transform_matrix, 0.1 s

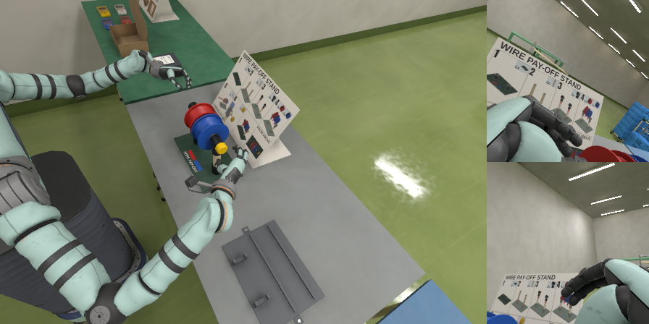R 518 -399 274, 38 82 -44, 89 -18 43, 45, tips 13 11 104, 17 68 105, 4 68 105. L 616 -27 246, -18 -97 -18, -98 19 0, 12, tips 12 -27 104, 19 -51 107, 3 -51 106. Base. Camera 208 -742 833, 46 42 -78, 75 -66 9
right matrix: -0.269 0.886 0.377 0.518 0.549 -0.180 0.816 -0.399 0.791 0.426 -0.438 0.274; gripper: 0.045; thumb: 0.013 0.011 0.104; index: 0.017 0.068 0.105; middle: 0.004 0.068 0.105
left matrix: -0.030 -0.983 -0.184 0.616 -0.176 0.186 -0.967 -0.027 0.984 0.003 -0.179 0.246; gripper: 0.012; thumb: 0.012 -0.027 0.104; index: 0.019 -0.051 0.107; middle: 0.003 -0.051 0.106
base: 0.000 0.000 0.000

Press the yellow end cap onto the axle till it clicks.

left matrix: -0.030 -0.982 -0.186 0.611 -0.173 0.189 -0.967 0.009 0.984 0.003 -0.176 0.257; gripper: 0.043; thumb: 0.012 -0.011 0.105; index: 0.019 -0.068 0.106; middle: 0.003 -0.066 0.106
